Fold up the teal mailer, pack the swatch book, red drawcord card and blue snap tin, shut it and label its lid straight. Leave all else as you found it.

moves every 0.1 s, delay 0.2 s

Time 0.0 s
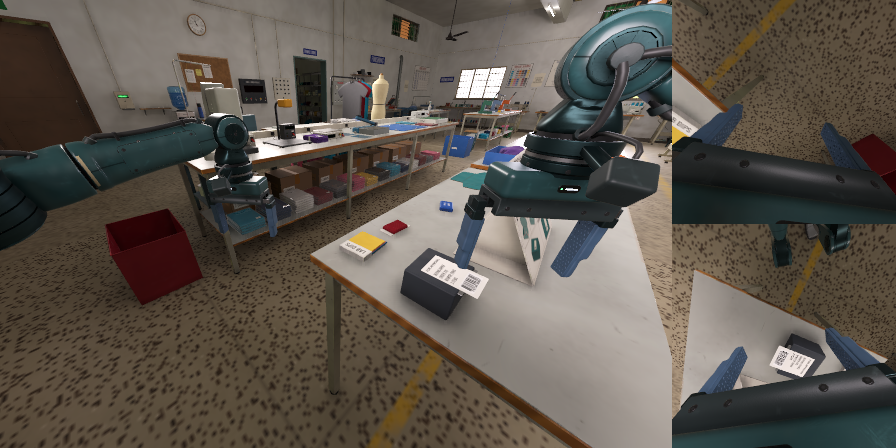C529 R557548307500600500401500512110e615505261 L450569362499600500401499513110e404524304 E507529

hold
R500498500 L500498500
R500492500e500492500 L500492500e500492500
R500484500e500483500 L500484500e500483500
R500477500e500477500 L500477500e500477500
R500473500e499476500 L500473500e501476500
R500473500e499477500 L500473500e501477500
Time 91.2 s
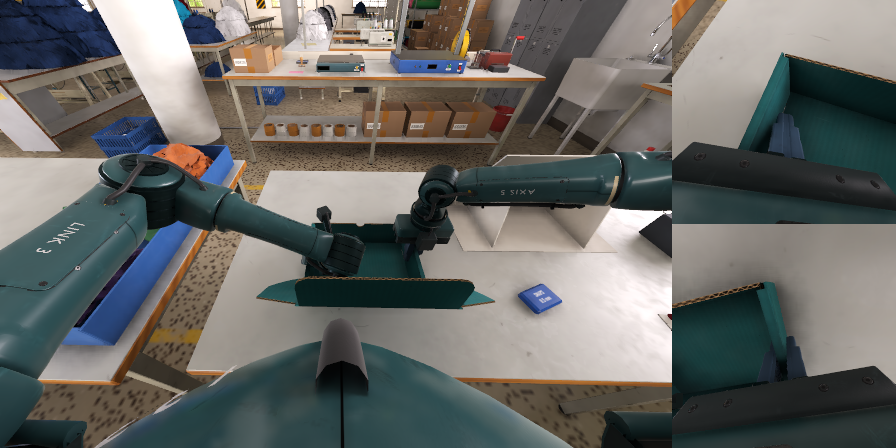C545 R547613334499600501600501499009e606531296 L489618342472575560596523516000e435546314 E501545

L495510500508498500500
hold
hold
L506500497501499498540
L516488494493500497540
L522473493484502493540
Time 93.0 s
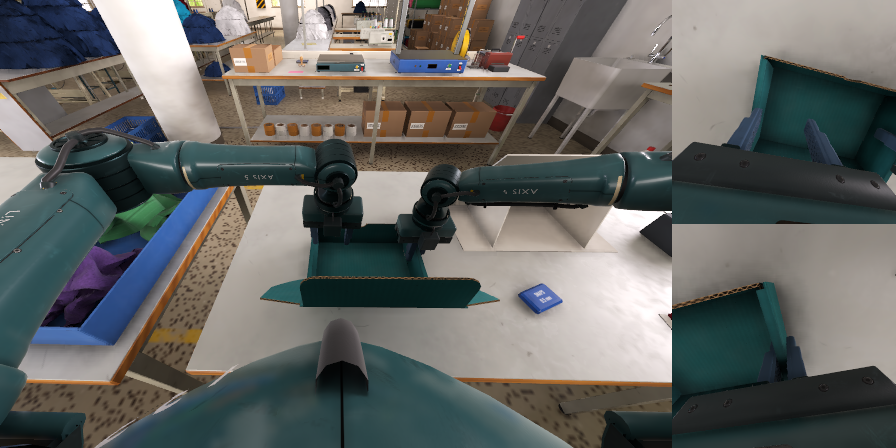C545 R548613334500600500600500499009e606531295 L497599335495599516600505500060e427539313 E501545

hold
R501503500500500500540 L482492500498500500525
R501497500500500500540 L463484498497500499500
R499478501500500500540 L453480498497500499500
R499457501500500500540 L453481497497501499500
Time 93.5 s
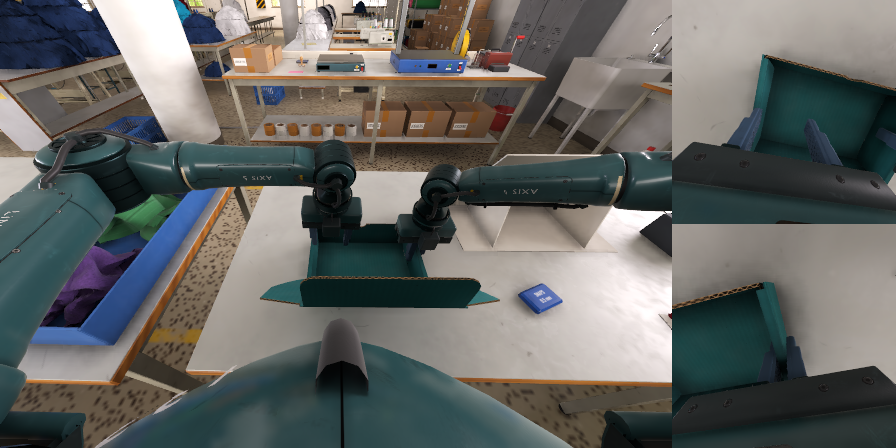C545 R548613334499600500600501499012e606531295 L495598335495599515600505500061e424538312 E501545

R507450499500500500540 L454480497497501499500
R516453496500500500540 L454481497496500499500
R526458494500501499540e519483477 L454481497496500500500
R533462492499501499540e521486473 L455481497497500500500
R537465491499501500540e522491471 L455480497497501500500e469491473
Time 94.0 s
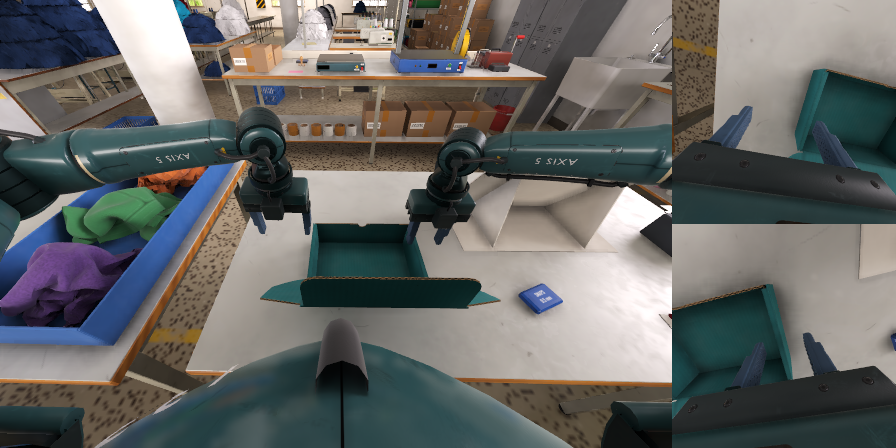C545 R551594333499600501600501499057e611524290 L471588333498600510600502499085e402534302 E501545

R538465491499500500535e521494470 L454480497497500499500
R538465492 L454480498497500499500
R535467492 L454481497496500499500
R522479495 L454481497496501500500
L457482497497501500500
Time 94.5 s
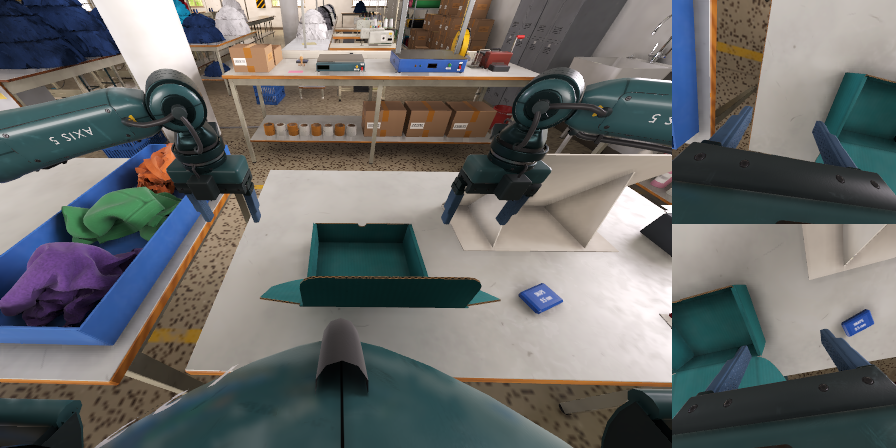C545 R572573329500600500600500499107e623519272 L444576332500600504600500498085e383531285 E501545

L473489499
L490496500
R501501500500501500500
hold
hold
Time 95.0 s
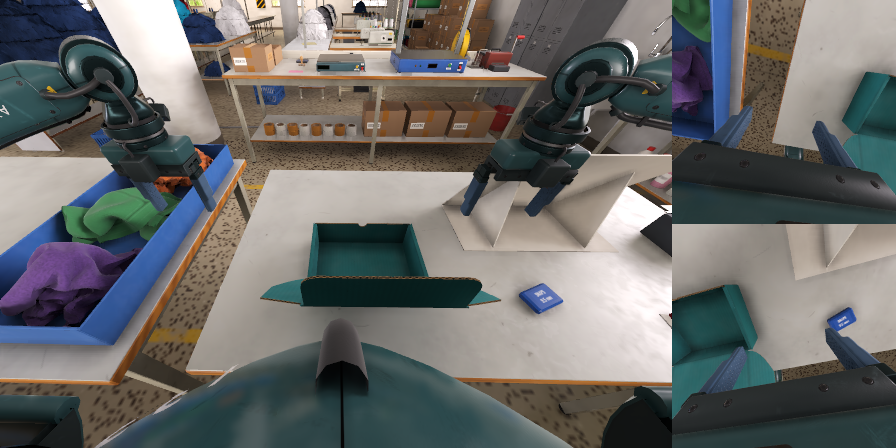C545 R575569328500600500600500499110e624518271 L430570331500600500600500497085e379530278 E501545

hold
B500496500
B500489500
B499480500
B499474499
L501500500 B499470499
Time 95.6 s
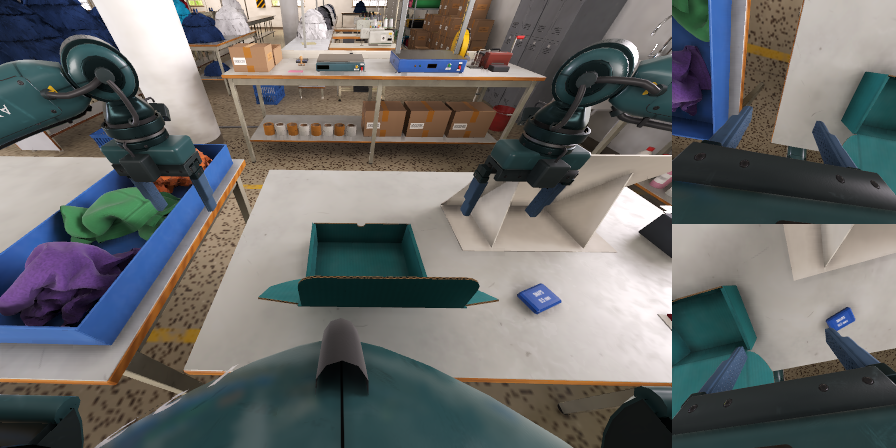C545 R575569328500600500600500498110e624519271 L430570331500600500600500498085e379530279 E501545

B499468499
B499467500
B499470500
B499475499
B499482499
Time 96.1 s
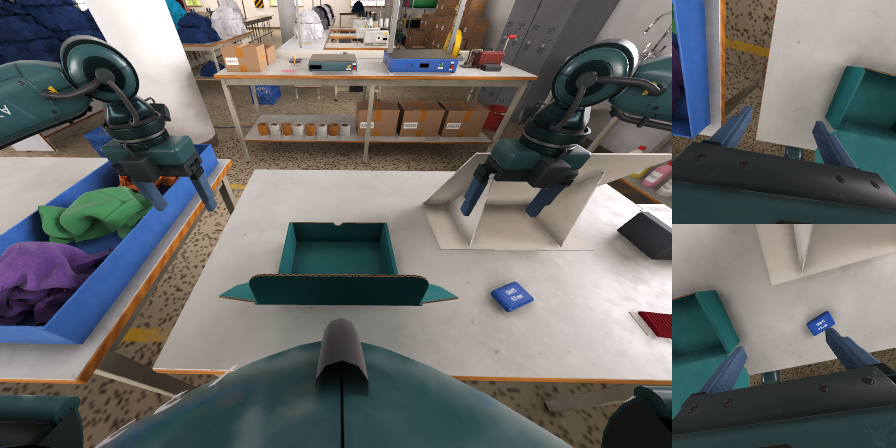C545 R575569328500600500600500498110e625519271 L430570331500600500600500498085e380530279 E501545

B500490500
hold
hold
hold
hold
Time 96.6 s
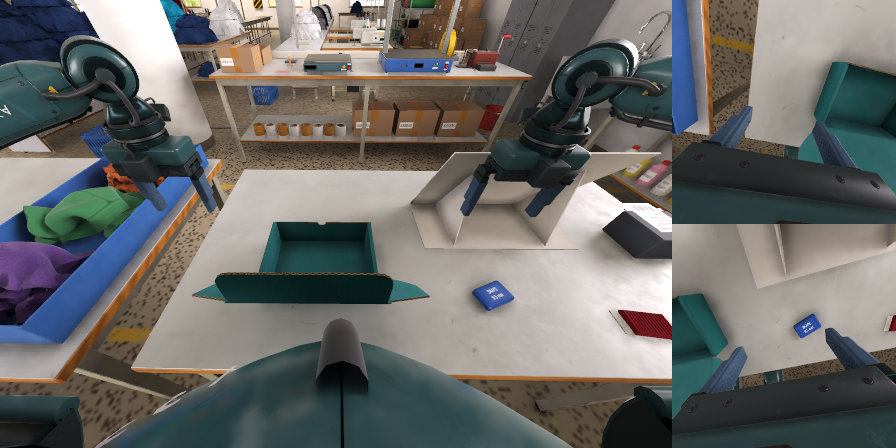C545 R575569328500600500600500498110e624519271 L430570331500600500600500498085e378530279 E501545

hold
hold
E499500
E486500
E462500
E429500
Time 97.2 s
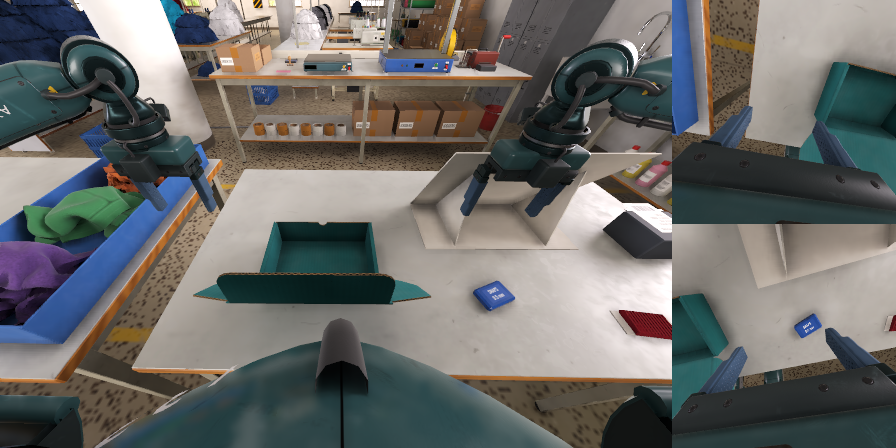C545 R575569328500600500600500498110e624519271 L430570331500600500600500498085e378530278 E501545

E396500
E369500
E352500
E346500
E351500
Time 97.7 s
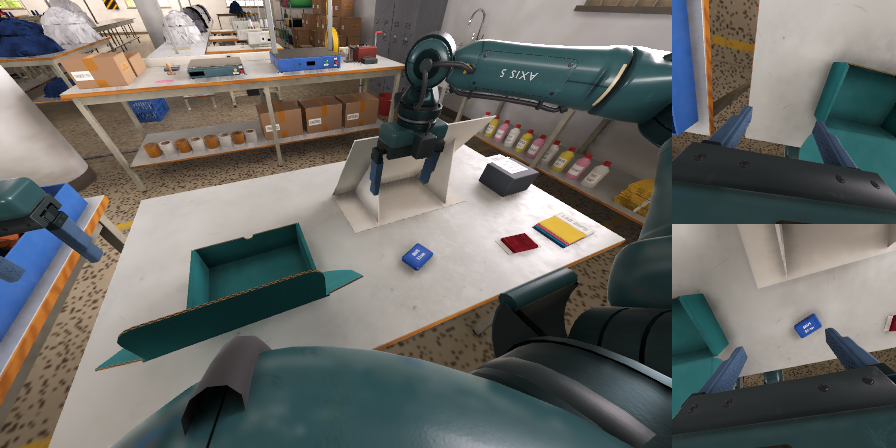C545 R525569351500600500591500542110e594519321 L393570290500600500591500542085e370530220 E475545

E369500
E396500
E431500
hold
hold
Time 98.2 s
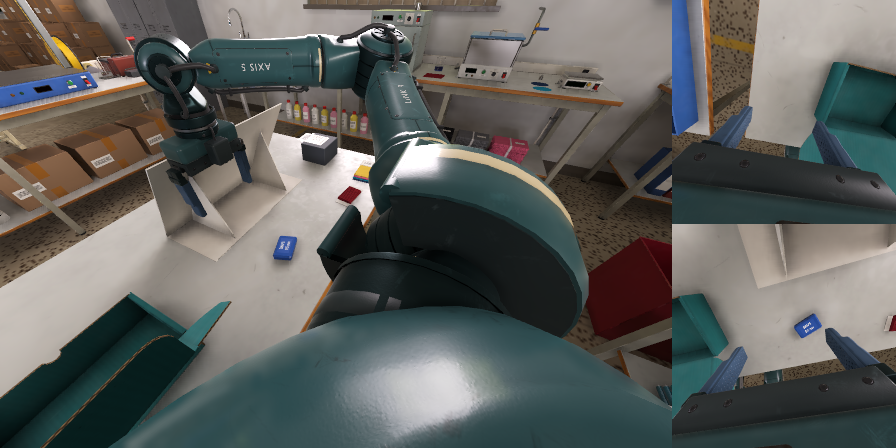C545 R441569337500600500542500591110e513519360 L380570206500600500542500591085e408530138 E434545

hold
hold
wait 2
R502501503500501500500
R512505518502507501500
R523510536504513502500
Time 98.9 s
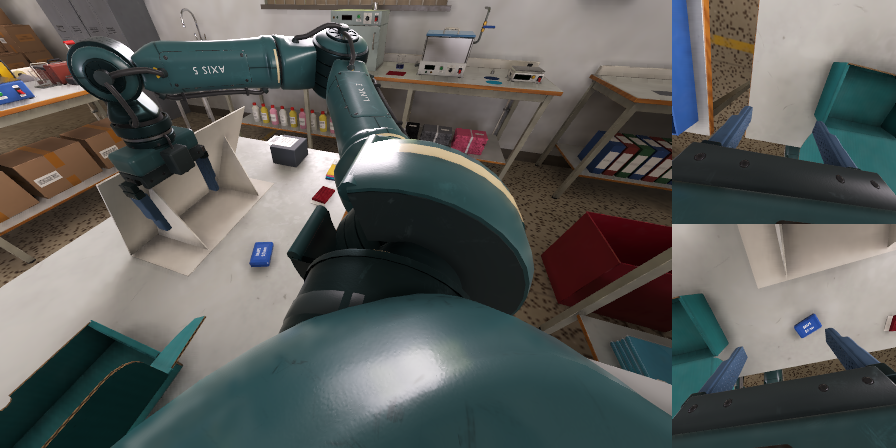C545 R432569332500600500534500594110e502519360 L383570195500600500534500594085e416530130 E429545

R529513545504516502500
R530514546505517502500
R530514545505517502500
R530514545505517502500
R530513545505516502500
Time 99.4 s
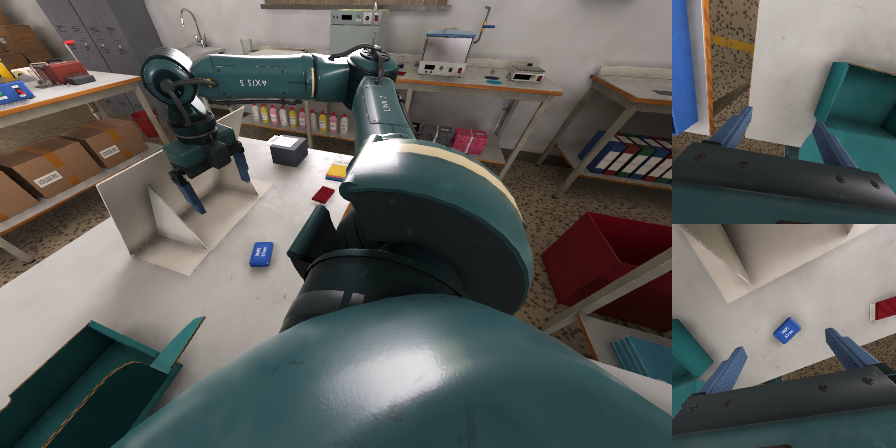C545 R443574349498600506553496585110e517526363 L383570195500600500534500594085e416530130 E429545

R530513545505516502500
R530513545505517502500
R530513545505517502500
R530513545505517502500
R530513545506516502500
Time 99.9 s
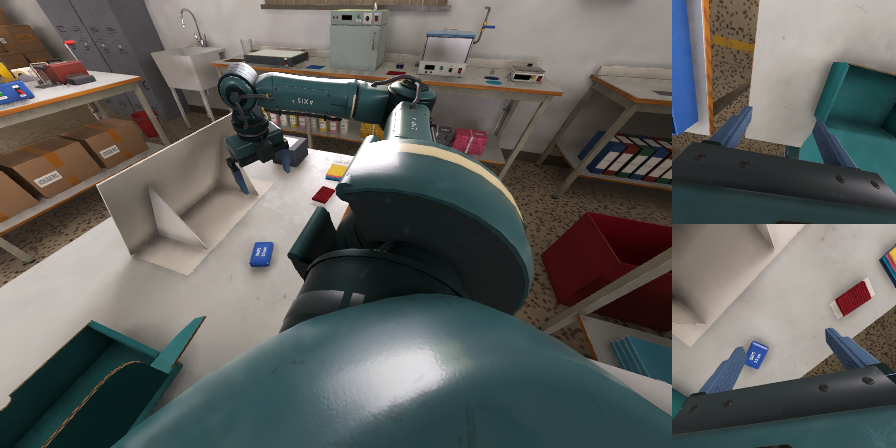C545 R458581373496599515576493564110e535537361 L383570195500600500534500594085e416530130 E429545

R530513545506516502500e517513492
R530513545505517502500e513512494
R529513545505517503500e510510495
R530513545505516503500
R531512545505516502500
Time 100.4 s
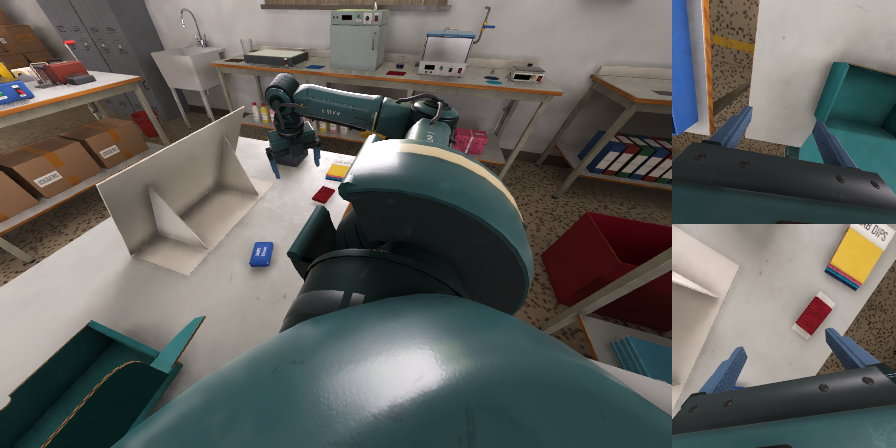C545 R474588396499597524592492538110e545543358 L383570195500600500534500594085e416530130 E429545

R531512545505517502500
R530513544506517502500
R530513544506516502500
R530512545506516502500
R530512545505516502500
